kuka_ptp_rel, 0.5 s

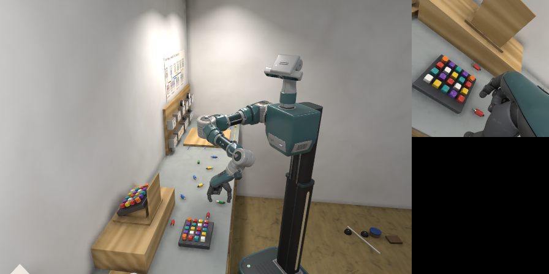R joints 85 2 -95 99 57 -106 127, 469 122 157, -4 4 -100, 84 -54 -6, 42, tips 15 8 125, 15 86 126, 6 43 74, -10 40 66, -21 39 60. Torso joints 777. Base. Camera 922 1011 866, -37 -84 -39, -91 40 0

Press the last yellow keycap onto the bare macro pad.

PTP_REL {A1 7.99, A2 2.41, A3 -4.91, A4 9.04, A5 8.33, A6 3.00, A7 8.03}
GRIP(41.2)
